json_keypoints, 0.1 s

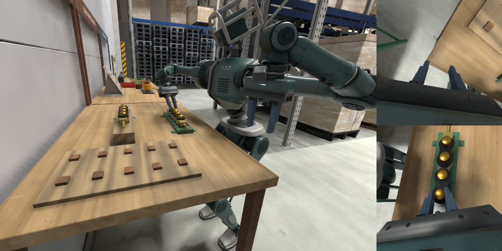R 301 -159 76, -9 58 -81, 99 17 1, 25. L 302 449 164, 0 -1 -100, 20 -98 1, 48. Base. Camera 674 741 307, -44 -83 -33, -89 46 4
{"right": {"points": [311.7, -228.1, 173.4, 278.6, -162.5, 76.0, 322.7, -154.8, 76.5]}, "left": {"points": [302.3, 449.7, 284.0, 309.0, 415.1, 164.3, 295.6, 482.0, 163.7]}, "base": [0.0, 0.0, 0.000]}

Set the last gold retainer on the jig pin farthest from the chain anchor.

{"right": {"points": [311.6, -228.2, 171.4, 290.6, -160.6, 74.0, 310.5, -157.1, 74.2]}, "left": {"points": [302.3, 449.8, 283.6, 308.9, 415.2, 163.9, 295.6, 482.1, 163.3]}, "base": [-0.1, -0.1, 0.000]}
